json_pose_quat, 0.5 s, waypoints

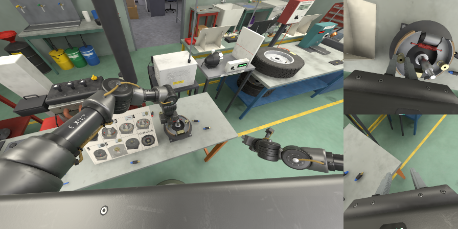R 389 -487 135, 59 -27 -76, -42 -91 0, 50. L 529 -7 103, 0 0 -100, 26 -97 0, 20. Base. Camera 123 -5 787, 59 -3 -81, -5 -100 0
{"right": {"position": [0.389, -0.487, 0.135], "rotation": [0.073, 0.917, -0.203, 0.335], "gripper": 0.050}, "left": {"position": [0.529, -0.007, 0.103], "rotation": [0.002, -0.991, -0.131, 0.001], "gripper": 0.020}, "base": [0.000, 0.000, 0.000]}

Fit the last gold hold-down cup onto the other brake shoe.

{"left": {"position": [0.529, -0.007, 0.093], "rotation": [0.002, -0.992, -0.127, 0.000], "gripper": 0.008}, "base": [0.000, 0.000, 0.001]}
